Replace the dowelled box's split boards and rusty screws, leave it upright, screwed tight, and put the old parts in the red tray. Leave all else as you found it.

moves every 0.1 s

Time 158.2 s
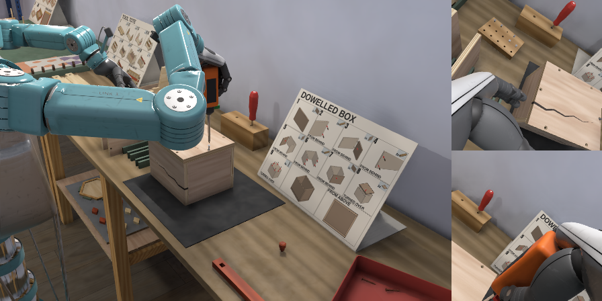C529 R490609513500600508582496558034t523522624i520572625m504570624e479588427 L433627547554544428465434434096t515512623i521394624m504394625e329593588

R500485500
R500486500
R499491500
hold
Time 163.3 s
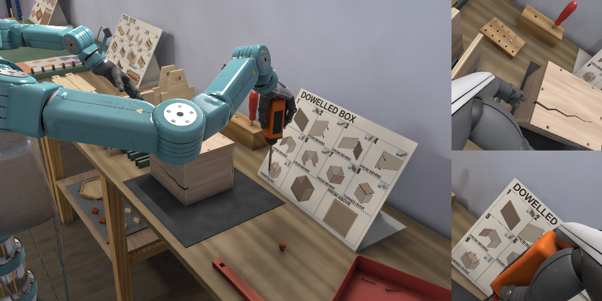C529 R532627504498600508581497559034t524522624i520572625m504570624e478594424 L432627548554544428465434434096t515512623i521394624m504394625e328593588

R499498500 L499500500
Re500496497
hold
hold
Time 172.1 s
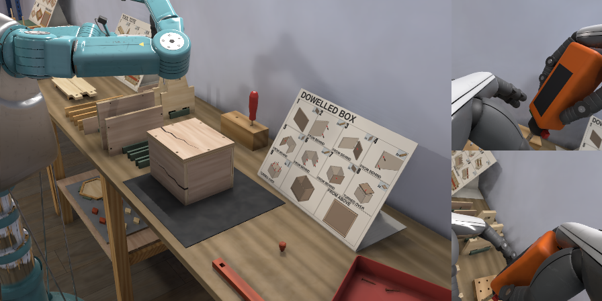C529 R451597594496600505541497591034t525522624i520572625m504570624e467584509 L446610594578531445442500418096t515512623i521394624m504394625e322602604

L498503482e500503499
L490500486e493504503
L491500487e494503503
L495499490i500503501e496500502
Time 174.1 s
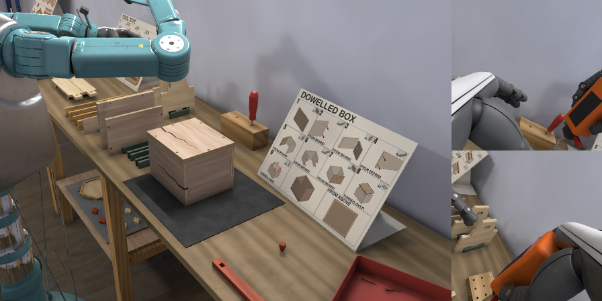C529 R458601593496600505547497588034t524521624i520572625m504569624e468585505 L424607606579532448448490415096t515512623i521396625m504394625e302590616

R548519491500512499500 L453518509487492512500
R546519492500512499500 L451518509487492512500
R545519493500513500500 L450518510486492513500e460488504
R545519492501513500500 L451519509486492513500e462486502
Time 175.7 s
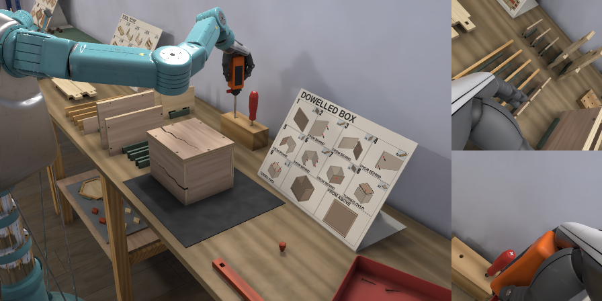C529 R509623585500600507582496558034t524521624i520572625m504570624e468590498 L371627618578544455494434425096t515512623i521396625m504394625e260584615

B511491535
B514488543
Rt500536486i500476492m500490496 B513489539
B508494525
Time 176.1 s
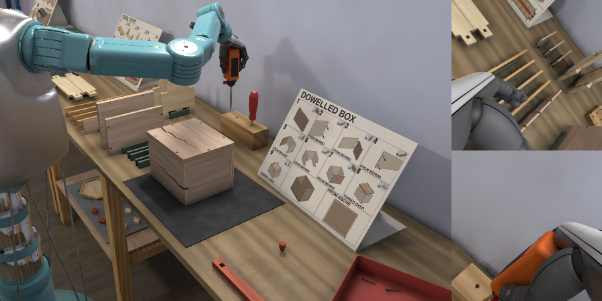C529 R506624608499600507574496567034t525521624i520572625m504570624e474590517 L365627625582544464502434425096t515512623i521396625m504394625e255584609

hold
hold
hold
hold
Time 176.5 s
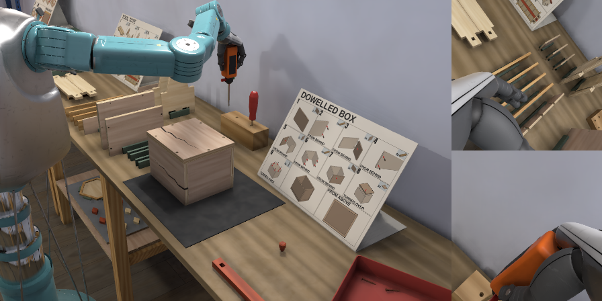C529 R504623610499600507573496568034t525522624i520572625m504569624e475590519 L364627625583544465503434425096t515512623i521396625m504394625e254584608

hold
hold
hold
hold
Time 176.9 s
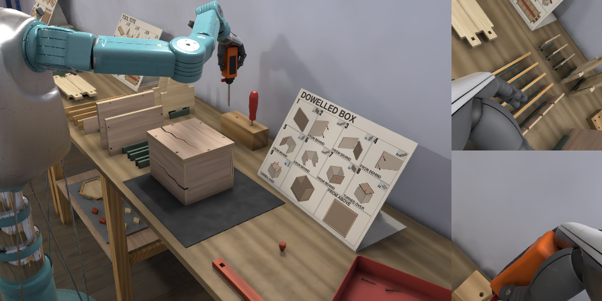C529 R504623610499600507573496568034t525522624i520572625m504569624e475590519 L364627625583544465503434425096t515512623i521396625m504394625e254584608

hold
R508505506
R516512513
R519516516
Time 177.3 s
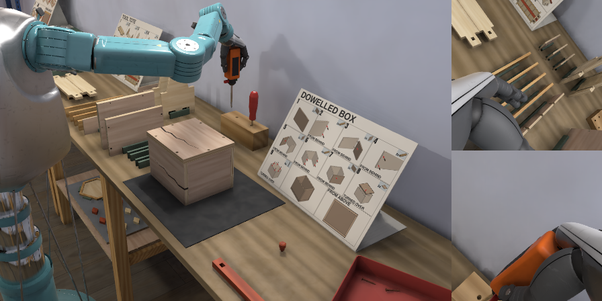C529 R508626613499600507574496568034t525522624i520572625m504569624e474591522 L364627625583544465503434425096t515512623i521396625m504394625e254584608

R517517514
R510513508501500500500
R503508503
R500504501
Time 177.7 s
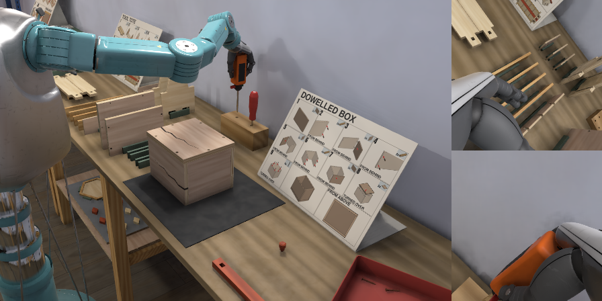C529 R512632616498600507574496568034t525522624i520572625m504569624e472593527 L364627625583544465503434425096t515512623i521396625m504394625e254584608

R500503500
hold
hold
hold
hold
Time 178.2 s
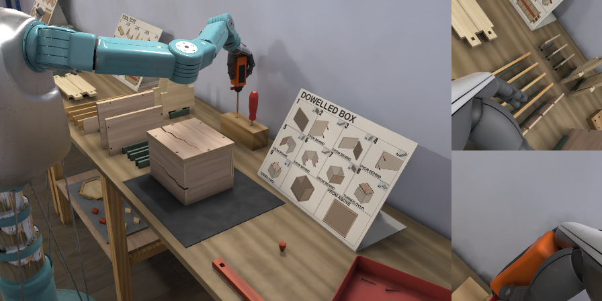C529 R512633617499600508574496568034t525522624i520572625m504569624e472594527 L364627625583544465503434425096t515512623i521396625m504394625e254584608

hold
R499498500
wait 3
R499501500499500500500
R499502499
R499504499
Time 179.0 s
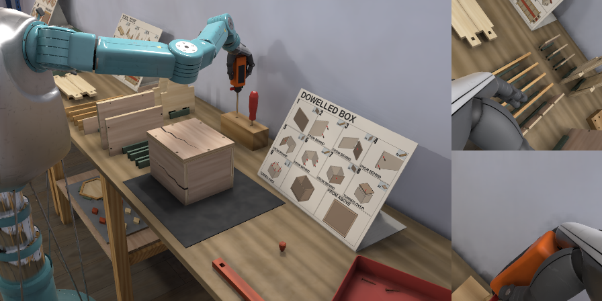C529 R512633616499600507573496568034t525522624i520572625m504569624e472594527 L364627625583544465503434425096t515512623i521396625m504394625e254584608

R500505499
R500511499
R500517500
R500524500
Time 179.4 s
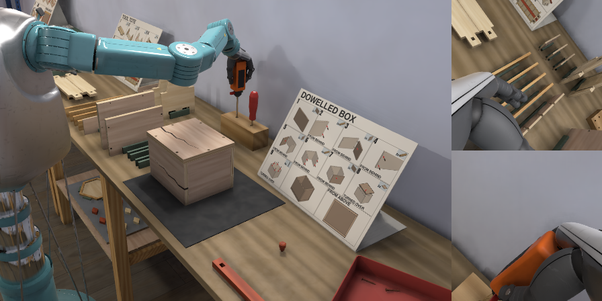C529 R512638616499600507574497568034t525522624i520572625m504569624e472596527 L364627625583544465503434425096t515512623i521396625m504394625e254584608

R500527500
R500526499
R499520500
R499514500
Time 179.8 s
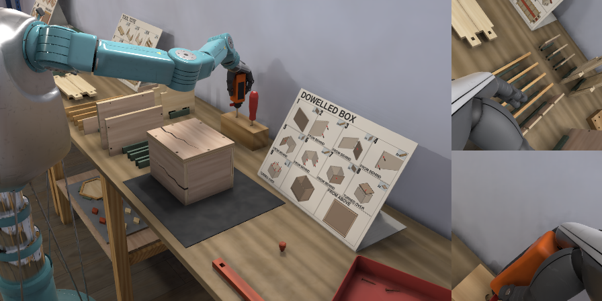C529 R512649616499600507574497568034t525522624i520572625m504569624e471600527 L364627625583544465503434425096t515512623i521396625m504394625e254584608

R499510500
hold
hold
hold
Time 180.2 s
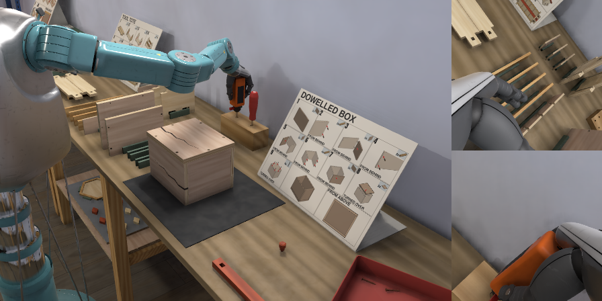C529 R512652616499600507574496568034t525522624i520572625m504569624e471601527 L364627625583544465503434425096t515512623i521396625m504394625e254584608

R500500500t499519495i500487497m500495498 L497503505502502502500
Rt500499500i500499500m500499500 L495505510504505505500
Ri500501500m500501500 L494507513505506506500
R500497500t500499500i500502500m500502500 L494507513505505506500
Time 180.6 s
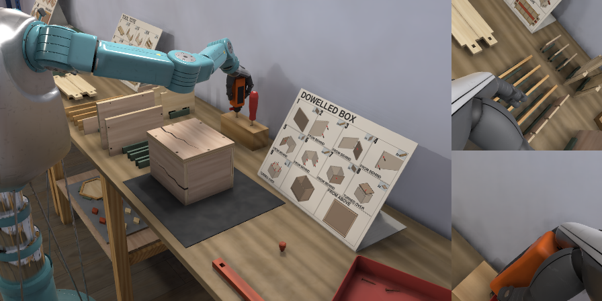C529 R512652616499600507574496568037t525520624i520573625m504570624e471601527 L362629628579548463503437423096t515512623i521396625m504394625e255583609

R500487499t500499500i500502500m500502500 L494507513505505506500
R500475499t500498500i500502500m500503500 L494506512505506507500
R500466500t496492500i500508500m500508501 L494506512505506507500
R499461500t493488500i500513500m500514501 L494507512505505506500
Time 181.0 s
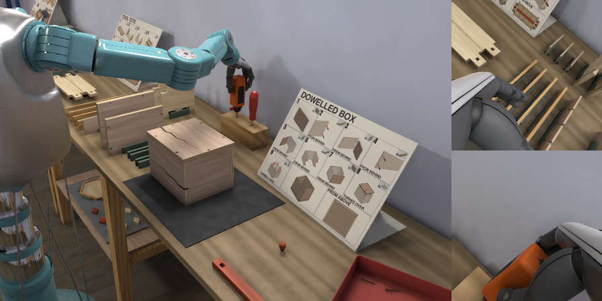C529 R512643616499600507574496568044t525516624i520577626m504574625e472598527 L359632634570559461502443418096t515512623i521396625m504394625e257582610

R500457500t492488500i500513500m500514501e504481502 L494507513505505506500
R498456501499499499500i500507500 L494507513506505506500
R488466506495490494500t496497500 L495506513506506506500
R476479511491480489500 L495507512505506506500
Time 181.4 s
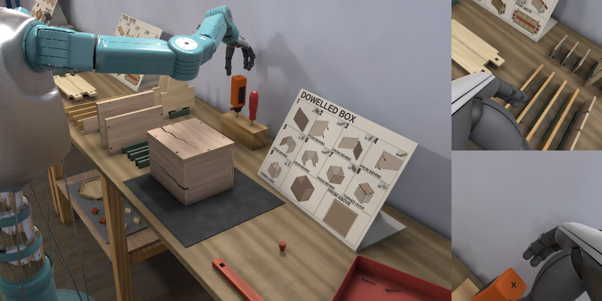C529 R510626617502600504570496572068t517505624i521589626m504588626e473591528 L357636639561568460499450413096t515512623i521396625m504394625e259582610

R470490513488474486500 L494507513505505506500
R469496513488474485500 L494507512505505506500
R469500513489474485500 L494507512505505506500
R470502512489474485500 L494507512505505507500
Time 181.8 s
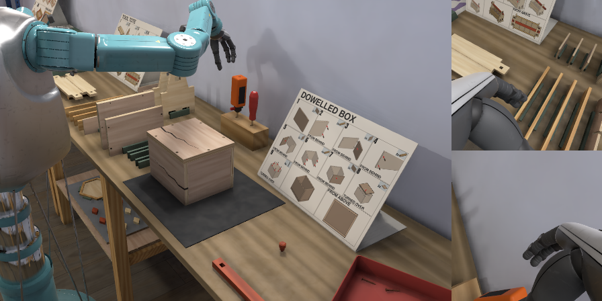C529 R498623622524597492538498593068t516505624i521589626m504588626e471590532 L354639644552576461496456410096t515512623i521396625m504394625e261582611

R470503512488474486500 L495507512505505507500
R469503512488474486500 L495507512505506506500
R468503511489474485500 L494507512505506506500
R467502510490474485500 L494507512505505506500e507496502
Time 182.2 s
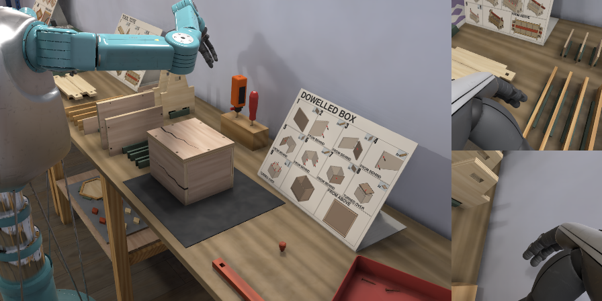C529 R486624627548587491501510599068t516505624i521589626m504588626e469591537 L351642650541583463493462408096t515512623i521396625m504394625e264581612

R465502509491473485500 L495507512506505506500
R464503509492473485500 L495507512506506506500
R463504508493473485500 L494507512505506506500
R462503508493473485500 L494507512505505506500
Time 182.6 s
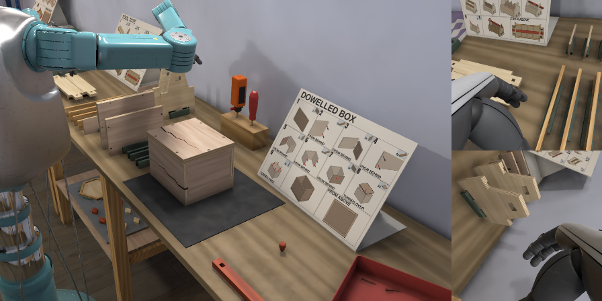C529 R472625631568573504467526591068t516505624i521589626m504588626e468591540 L348646655531589466488469406096t515512623i521396625m504394625e267581613

R463502507493473485500e496497509 L495507512505505506500
R463503507493473485500e495496510 L495507512505505506500
R463503507493473484500e495498509 L495507512505505506500
R463503506494473484500e494498511 L495508512505506506500
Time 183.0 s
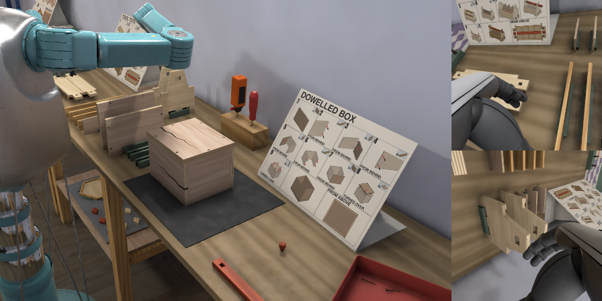C529 R457625635577558527443545569068t516505624i521589626m504588626e466590544 L346649660521593471483474405096t515512623i521396625m504394625e270581614

R460503504495473485500 L494508511505506507500
R458503502496473485500 L494507512506505506500
R455505499497473484500 L495507512506505506500
R454507497499472484500 L494508511505505506500
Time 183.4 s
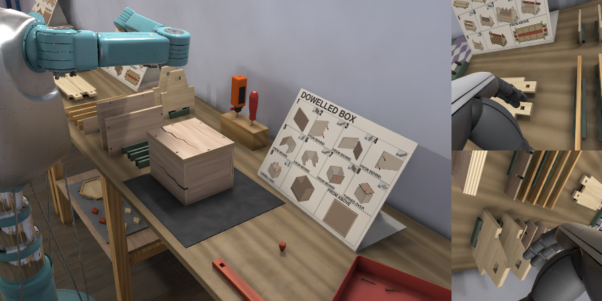C529 R439626637573542554434563540068t516505624i521589626m504588626e463590548 L343652665510597477478480405096t515512623i521396625m504394625e273582614

R452509497500472485500 L494508511505506506500
R453511497500472485500 L495508511505506506500
R452511497499472484500 L495508512505505506500
R453511496499472484500 L495507511505505506500
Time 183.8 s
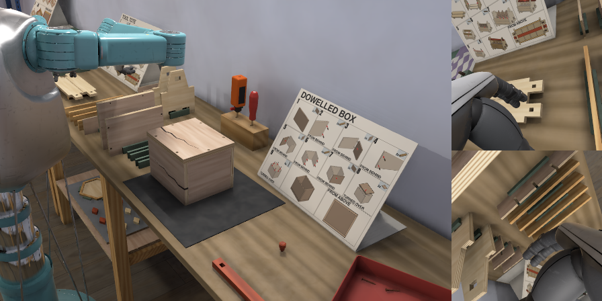C529 R418630637553528580439578513068t516505624i521589626m504588626e460592552 L340656670500599484472484405096t515512623i521396625m504394625e276583615

R453511495501472484500 L496504507
R452512492502472485500e488500513
R451512486504473485500
R450512482506473485500 L500500500
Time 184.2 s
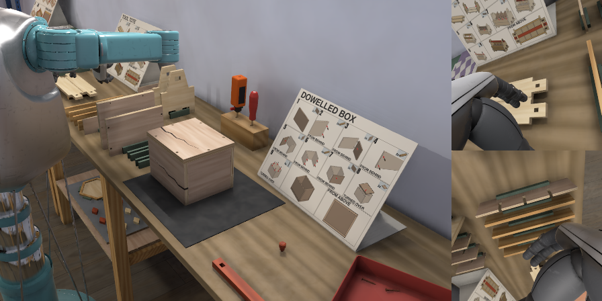C529 R396634634522516596458590494068t516505624i521589626m504588626e455593558 L339657672496599486469486406096t515512623i521396625m504394625e276584615

R449513478508472486500
R449512477508472486500
R449512477508472486500
R449512478508473486500
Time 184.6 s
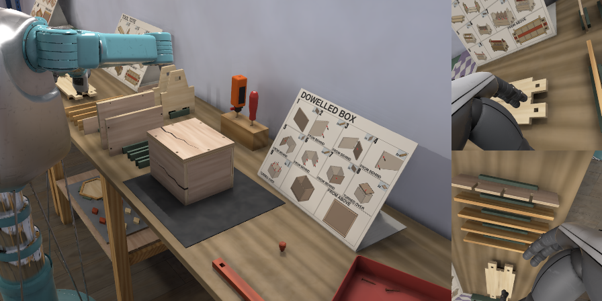C529 R373639625484504599481598493068t516505624i521589626m504588626e449596563 L339657672496599486469486406096t515512623i521396625m504394625e276584615

R449512478508473486500
R452510480508474487500
R470506487505483492500
hold
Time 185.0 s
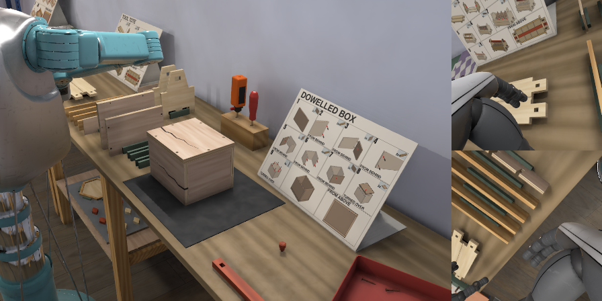C529 R354643617452500588500600500068t516505624i521589626m504588626e441597568 L339657672496599486469486406096t515512623i521396625m504394625e276584615

hold
R501500500
hold
R499498500 L500497500e499503499
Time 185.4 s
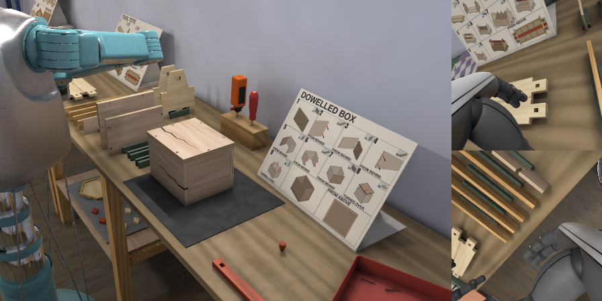C529 R353643617452500588500600500068t516505624i521589626m504588626e441597568 L339657672496599486469486406096t515512623i521396625m504394625e276584615

R500491500e500490498 L501490500e496511496
R500482500e500483496 L500482500501500500500e496513493
R500476500e501478495 L499477500e498511491
R500474500e500476495 L500474500e502507491
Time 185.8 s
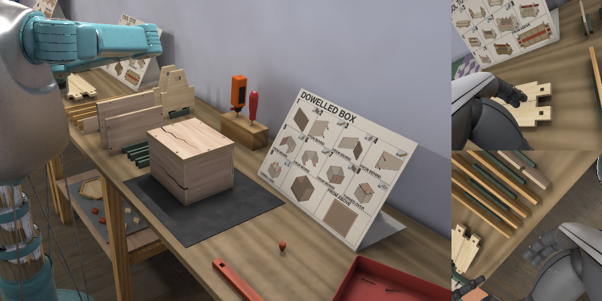C529 R353636617452500588500600500068t516505624i521589626m504588626e441591567 L339649672496599487469487406096t515512623i521396625m504394625e275588612

R500477500e500478496 L500478499e505505491
R500483500e500483496 L500484500e507506491
R500491500e500491497 L500492500e508512492
Re501498499 Le506513495
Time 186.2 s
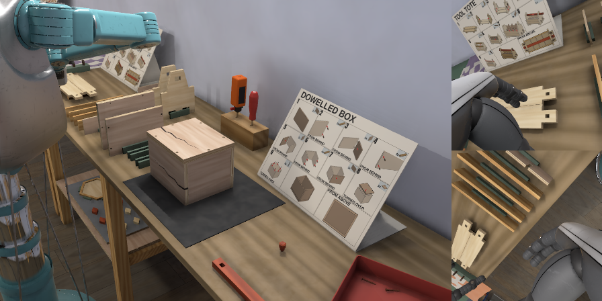C529 R353629617452500588500600500068t516505624i521589626m504588626e440583565 L339642672496599487469486406096t515512623i521396625m504394625e277591608

hold
R500500501
L500499500500500500500
hold
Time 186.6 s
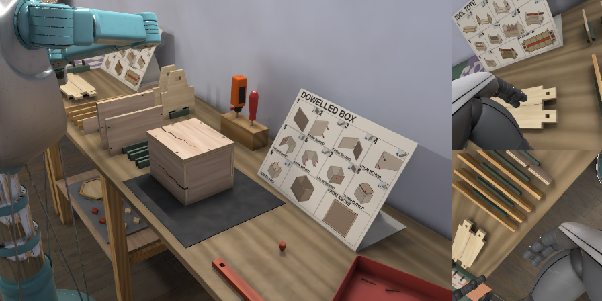C529 R353629617452500588500600500068t516505624i521589626m504588626e441584565 L339642672496599487469486406096t515512623i521396625m504394625e278593608

B500500499
B498497493
B495493484
B491488473
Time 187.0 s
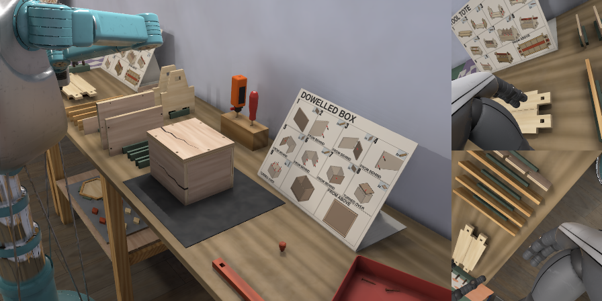C529 R358629615455500589500600500068t516505624i521589626m504588626e443584562 L345643671496599487466486407096t515512623i521396625m504394625e281593608

R502499498 B488484463
B486480454
B483477446
B481474439
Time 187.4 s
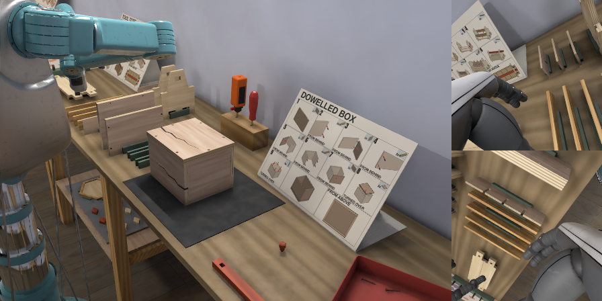C529 R380629602469500595500600500068t516505624i521589626m504588626e455584539 L376643659494599487453486413096t515512623i521396625m504394625e301593607

B479472433
B477470428
B475469424
B474468422
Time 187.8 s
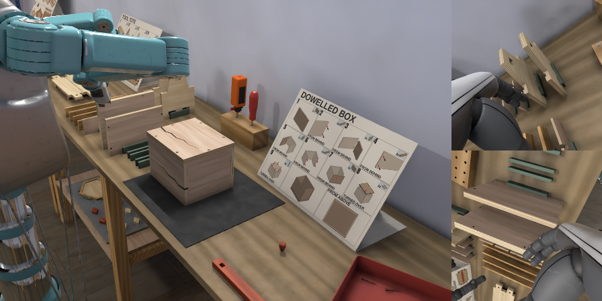C529 R408629576490500600500600500068t516505624i521589626m504588626e467584500 L417643633491599489435486426096t515512623i521396625m504394625e331593600

B474467421
B475467421
B476468423
B476470427
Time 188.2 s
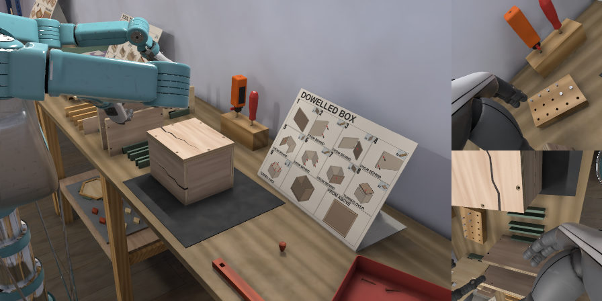C529 R431629543514500599499600500068t516505624i521589626m504588626e470584455 L453642596488599492419486443096t515512623i521396625m504394625e362593584

B478472432
B480474437
L500500501 B482476444
B485480452
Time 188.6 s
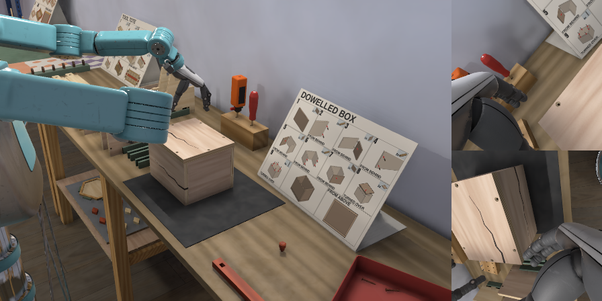C529 R443629514532500595500600500068t516505624i521589626m504588626e465584419 L474642562487599494410486459096t515512623i521396625m504394625e384593566

B488484461
B491487470
B494491480
B498496490
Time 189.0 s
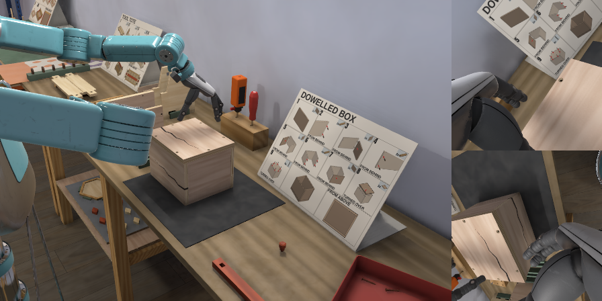C529 R446629501540500592500600500068t516505624i521589626m504588626e459584401 L482642546487599495407486467096t515512623i521396625m504394625e393593556

hold
hold
hold
hold
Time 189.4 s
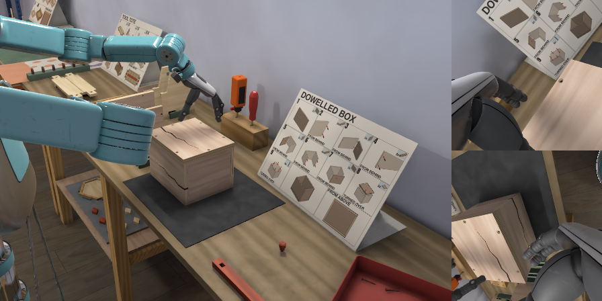C529 R447629501540500592500600500068t516505624i521589626m504588626e459584401 L482642546487599495407486467096t515512623i521396625m504394625e394593556

R500519499t500502500m500499500 L499514498
R500539500t500506500i501494500m500495500 L497526497
R500549500i501491500 L489522491
R502546502t499505500i500496500m500495500 L481507485500501500500
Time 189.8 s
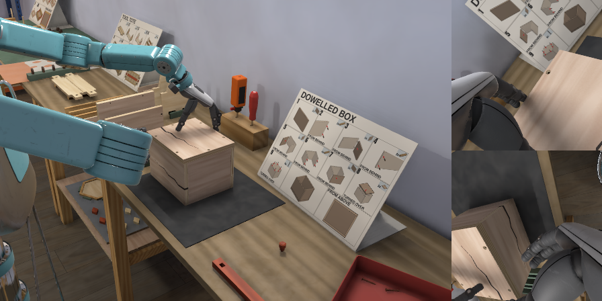C529 R447644501540500592500600500058t516510624i521582626m504584626e457592401 L479650544487599495407486467096t515512623i521394624m504394625e392596555

R505538512t499505500i500496500m500495500 L475500481
R510528525t500505500i500497500m500498500 L473500481
R515516535t501519498i500487499m500494499 L473501481
R517506538t500502500i500498500m500498500 L476501483
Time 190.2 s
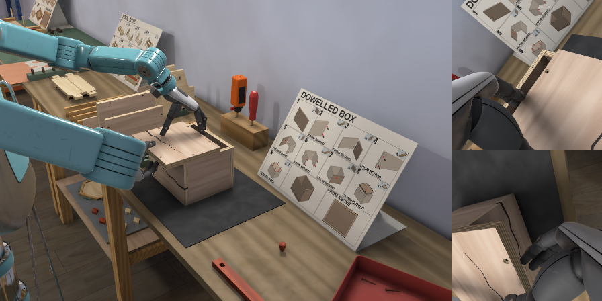C529 R452654512540500592500600500041t516521624i521575625m504579625e453599408 L468649536488599495406487467096t515512623i521393624m504394625e385600560

R512500525t500497500i500502500 L485500488
R504499509 L494500495
Li500501501
hold
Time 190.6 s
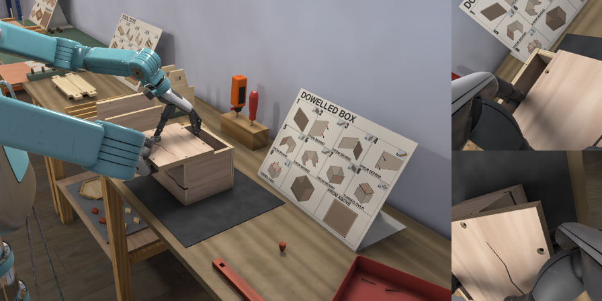C529 R454654517540500592500600500049t515515624i521579626m504579626e452598414 L466650534487599495406486467096t515512623i521394624m504394625e383601561

hold
L500500500500500500500
Li500502501
R500501500
hold
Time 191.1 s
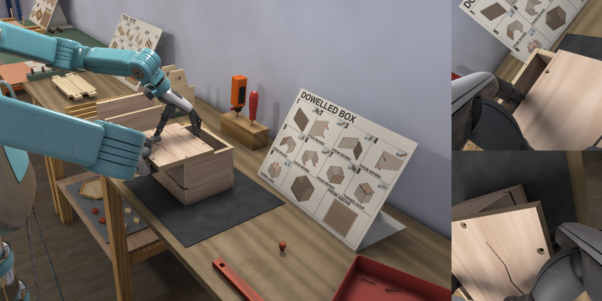C529 R454654517540500592500600500050t515514624i521579626m504579626e452598414 L466650534487599495407486467096t515512623i521394624m504394625e383601561

hold
hold
Rt500505500i500495500m500495500 L502483515
L504466530e498478514
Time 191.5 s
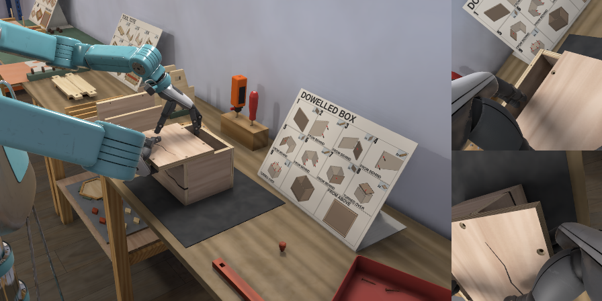C529 R454654517540500592500600500046t515516624i521577626m504577626e452599414 L466645538487599495406486467096t515512623i521395625m504394625e383600561

Rt500505500i500495500m500494500 L502457539
Rt500504500i500494500m500494500 L499461537i500499500
Rt500504500i500494500m500494500 L499475523
Ri500494500m500494500 L500491508
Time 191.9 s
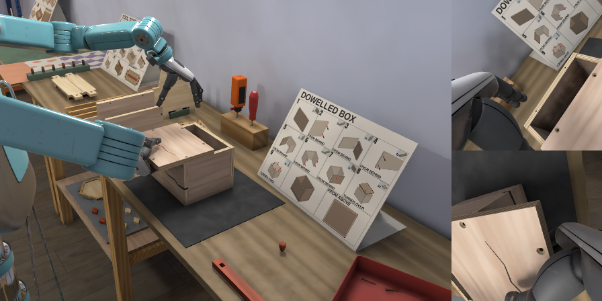C529 R454654517540500592500600500033t515521624i521570626m504569626e452599414 L466632550487599495406486468096t515512623i521396625m504394625e381591567

Rt500504500i500494500m500494500
Rt500504500i500494500m500494500
Rt500504500i500494500m500494500
Rt500504500i500494500m500494500
